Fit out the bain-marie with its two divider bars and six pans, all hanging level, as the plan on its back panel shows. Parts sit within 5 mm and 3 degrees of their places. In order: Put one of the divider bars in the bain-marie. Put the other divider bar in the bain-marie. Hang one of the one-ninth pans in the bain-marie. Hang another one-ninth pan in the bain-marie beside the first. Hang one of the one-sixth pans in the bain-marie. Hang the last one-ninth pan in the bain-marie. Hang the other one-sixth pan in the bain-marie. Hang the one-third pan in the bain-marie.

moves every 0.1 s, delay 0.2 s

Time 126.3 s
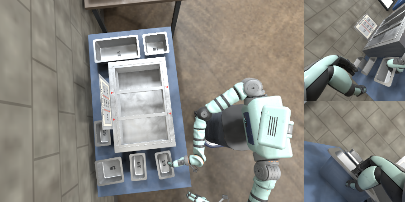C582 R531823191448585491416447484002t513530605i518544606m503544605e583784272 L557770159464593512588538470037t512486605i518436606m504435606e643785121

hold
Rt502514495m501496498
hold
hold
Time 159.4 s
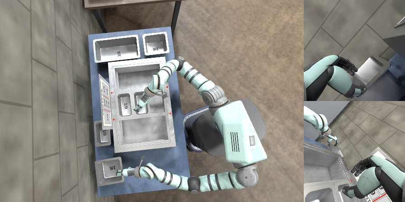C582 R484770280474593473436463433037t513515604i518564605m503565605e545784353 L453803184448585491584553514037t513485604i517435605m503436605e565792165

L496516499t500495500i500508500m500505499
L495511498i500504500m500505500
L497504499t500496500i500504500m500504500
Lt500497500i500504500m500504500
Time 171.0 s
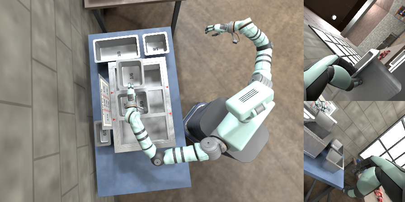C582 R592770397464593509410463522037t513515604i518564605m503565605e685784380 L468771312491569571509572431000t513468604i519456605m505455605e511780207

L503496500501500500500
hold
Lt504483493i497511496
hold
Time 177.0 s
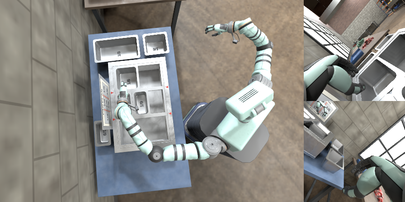C582 R592770397464593509410463522037t513515604i518564605m503565605e685784380 L460778312494590544509544411028t513481605i518441605m504440605e507757214

L486509523500485500500
L483510526499482500500
L482510527500481500500
L483509527500481500500
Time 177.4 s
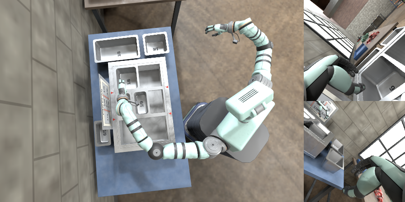C582 R592770397464593509410463522037t513515604i518564605m503565605e685784380 L455781318489590543522544413028t513481605i518441605m503440605e507756220

L484510526500481501500
L486511523500483501500
L491516514500490501500
L496521506500496501500
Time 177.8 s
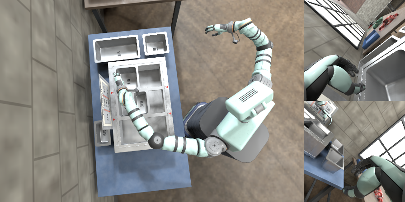C582 R592770397464593509410463522037t513515604i518564605m503565605e685784380 L447786330478590537546543422028t513481605i518441605m503440605e508752234

L497517500
L497510498
L496503498
L495500498
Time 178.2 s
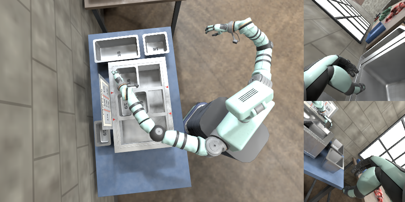C582 R592770397464593509410463522037t513515604i518564605m503565605e685784380 L444794334475590535553543427028t513481605i518441605m503440605e509755242

L494498498
L494498497
L497499497
L501498498
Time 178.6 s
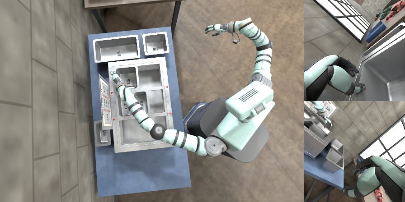C582 R592770397464593509410463522037t513515604i518564605m503565605e685784380 L441795334474590535553543427028t513481605i518441605m503440605e510759245

L507495499
L512491499t498499499
L511479498e500480494
L506465498
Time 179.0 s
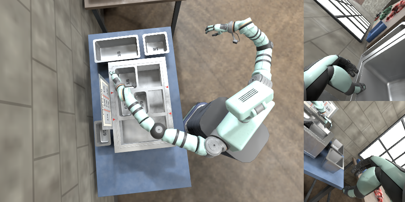C582 R592770397464593509410463522037t513515604i518564605m503565605e685784380 L440795334474590535553543427028t513481605i518441605m503440605e510758245

L503461499
L502466499t500500501
L502479498
L502492498
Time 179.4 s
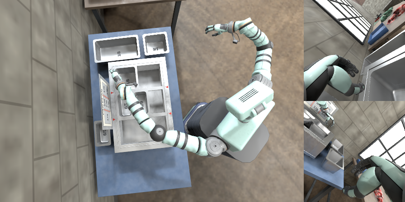C582 R592770397464593509410462522037t513515604i518564605m503565605e685784380 L443783334474590535553543427027t512480604i518441605m503440605e510750243

hold
hold
hold
hold
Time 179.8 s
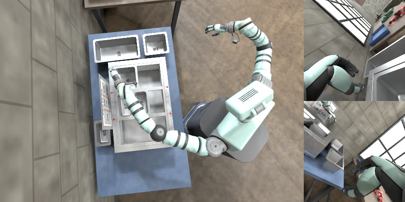C582 R592770397464593509410463522037t513515604i518564605m503565605e685784380 L443778334474590535553543427027t512480605i518441605m503440605e510748242

hold
L501499497
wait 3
B498502498
B494510493
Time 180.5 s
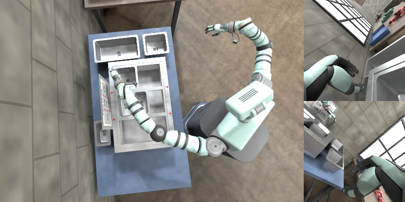C582 R592770397464593509410463522037t513515604i518564605m503565605e685784380 L443778334474590535552543427027t512480605i518441605m503440605e510748242

B487521486
B481531478
B475540472
L502497495 B471547468
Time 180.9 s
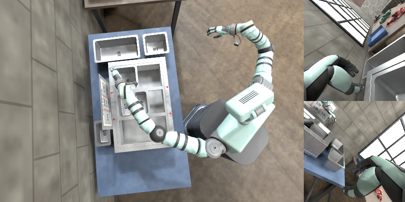C582 R596771392464593509411463525037t513515604i518564605m503565605e688784374 L445778334475590535550543425027t512480605i518441605m503440605e509748239

B469551465
B468553464
B469553464
B471550466
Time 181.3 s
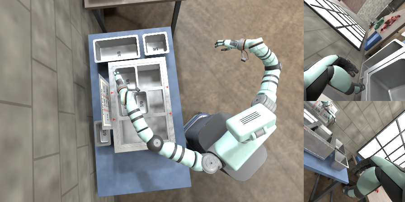C582 R606770370465593514414462534037t513515604i518564605m503565605e696784346 L450777327479590538542544421027t512480605i518441605m503440605e505748229

B473544469
B477536475
B483527481
B490517488
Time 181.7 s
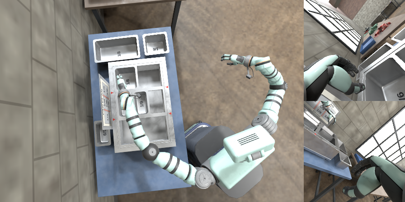C582 R614770348467593517417463542037t513515604i518564605m503565605e701784315 L454778322483590540534543417027t512480605i518441605m503440605e500748219

hold
hold
hold
hold
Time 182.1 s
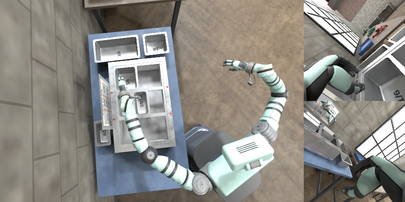C582 R616770342467593518419463545037t513515604i518564605m503565605e702785303 L456778320484590541532543416027t512480605i518441605m503440605e498748215

hold
hold
hold
hold
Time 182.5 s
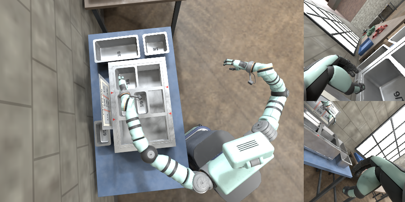C582 R617770343467593518419462545037t513515604i518564605m503565605e702784303 L456778321484590540532543416027t512480605i518441605m503440605e497748215

hold
hold
hold
Le500511503
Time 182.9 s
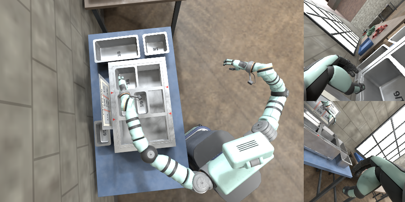C582 R616770343467593518419463545037t513515604i518564605m503565605e702784303 L456778321484590540532543416027t512480605i518441605m503440605e497748215

Le499519503
L501500498e499521503
Le500521506
Le502521506
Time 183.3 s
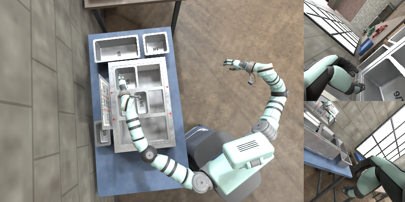C582 R616770343467593518419463545037t513515604i518564605m503565605e702784303 L456778321484590540532543416027t512480605i518441605m503440605e497751215

Le504521507
Le505521509
Le507520510
Le508519511
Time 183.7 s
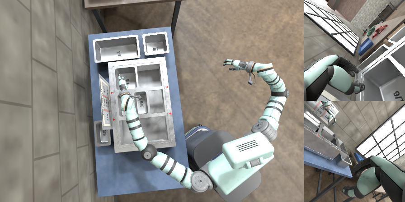C582 R616770343467593518419463545037t513515604i518564605m503565605e702784303 L456778321484590540532543416027t512480605i518441605m503440605e497760216

Le509517512
Le509513511
hold
hold
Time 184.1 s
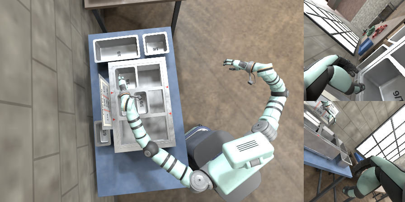C582 R616770343467593518419463545037t513515604i518564605m503565605e702784303 L456778321484590540532543416027t512480605i518441605m503440605e500768219

hold
hold
L500497482499501501500t500501500i500499500m500499500
L499497465498502502500t500506500i500495500m500495500
L499498453497503503500
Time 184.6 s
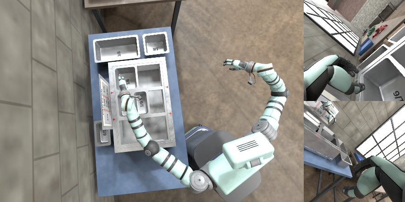C582 R616770343467593518419463545037t513515604i518564605m503565605e702784303 L456778321484590540532543416027t512480605i518441605m503440605e500770220

L499497447496503504500
L499497445496503504500
L499497445496503504500
L499498445495503504500
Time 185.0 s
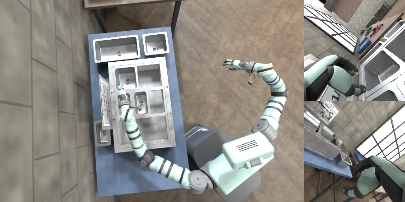C582 R616770343467593518419463545037t513515604i518564605m503565605e702784303 L456777303481591537527541413037t512485605i518436605m503436605e493776203

L499498445495504503500
L499497445495504503500
L499497445496503503500
L499497445496503503500
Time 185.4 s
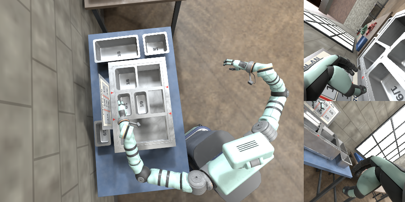C582 R616770343467593518419462545037t513515604i518564605m503565605e702784303 L455777279476592533520537409038t512486605i518436605m503435605e488777180

L499498445495503504500
L500498445495503504500
L500497445495504503500e513491457
L499497446495504503500e515500462
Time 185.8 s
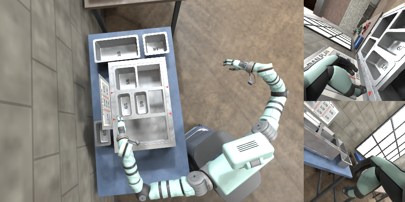C582 R616770343467593518419462545037t513515604i518564605m503565605e702784303 L454776255472592528514533407038t512486605i518436605m503435605e489772157

L496499447495503504500e515508469
L490501448495503505500
L482503451494504505500
L471507460
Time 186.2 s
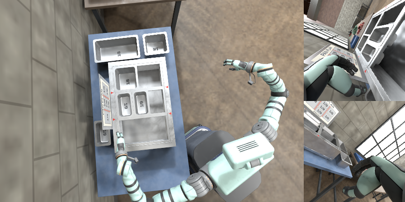C582 R616770343467593518419462545037t513515604i518564605m503565605e702785303 L452776232468592524507528404038t512486605i518436605m503435605e496772140

L461510470
L454513483
L452517493
L457525500
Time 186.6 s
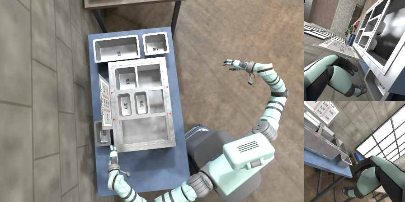C582 R616770343467593518419463545037t513515604i518564605m503565605e702784303 L440779215465591521502524403038t512486605i518436605m503435605e498777136

L465534504
L477542509
L489545512
L496542512
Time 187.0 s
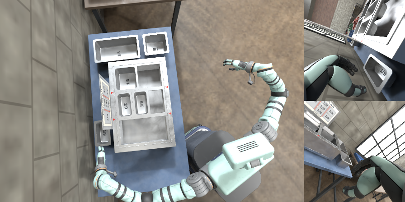C582 R616770343467593518419463545037t513515604i518564605m503565605e702784303 L421791214465591521502523403038t512486605i518436605m503435605e494779148

L499533510
L501518505
hold
hold
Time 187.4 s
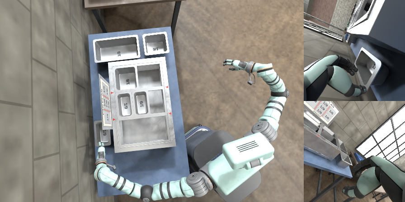C582 R616770343467593518419463545037t513515604i518564605m503565605e702784303 L418809219465591521503523403038t512486605i518436605m503435605e494788154

hold
hold
L501499500
L500498501
hold
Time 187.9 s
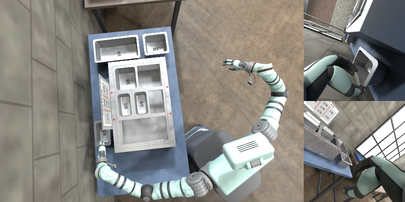C582 R616770343467593518419463545037t513515604i518564605m503565605e702784303 L418811220465591521503523403038t512486605i518436605m503435605e494789154

hold
hold
L502507501
L503516502
L502520503
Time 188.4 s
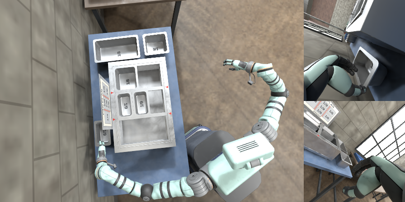C582 R616770343467593518419463545037t513515604i518564605m503565605e702784303 L417811220465591521503523403038t512486605i518436605m503435605e494789155

L502520503t501494500i500502500m500503500
L502516505500500501500t501492500i500505500m500505500
L501511507m500505500
L501505504t500495500i500504500m500505500
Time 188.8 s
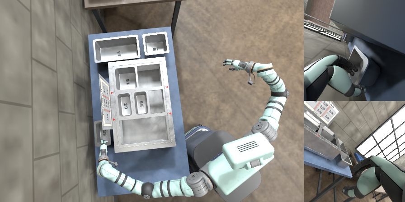C582 R616770343467593518419463545037t513515604i518564605m503565605e702784303 L418819221465591521503523403036t512485605i518436605m503436605e496793156

Li500504500m500505500
Lt500499499i499500500m500501500
Lt500494498i500503499m500502499
L501498500t500497500i500502500m500503500
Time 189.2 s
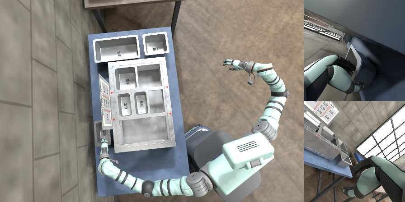C582 R616770343467593518419463545037t513515604i518564605m503565605e702784303 L418823223464591521502523403023t513477605i518442605m504443605e496795158

Lt500497500i500503500m500505500
Lt500498501i500503501
Lt500497500i500504500m500505500
Lt499496500i500505500m500505500
